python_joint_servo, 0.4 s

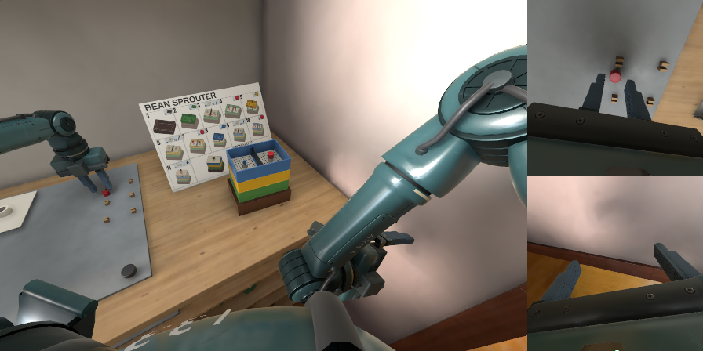R joints 108 -13 -139 118 -92 106 -101, 352 -170 93, 48 -82 -33, 38 -15 91, 110. L joints 96 78 -113 65 98 -75 22, 406 620 47, 0 0 -100, 60 -80 0, 31. Torso joints 353. Base. Camera 110 22 488, 72 19 -67, 26 -97 0
right.servo_j([1.891, -0.221, -2.430, 2.060, -1.612, 1.846, -1.759])
right.gripper.move(0.110)
left.servo_j([1.670, 1.369, -1.964, 1.139, 1.719, -1.317, 0.387])
left.gripper.move(0.031)
torso.move(0.353)
base.move(0.000, 0.000, 0.000)

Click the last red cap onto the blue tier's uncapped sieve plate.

left.servo_j([1.609, 1.351, -1.971, 1.118, 1.746, -1.255, 0.377])
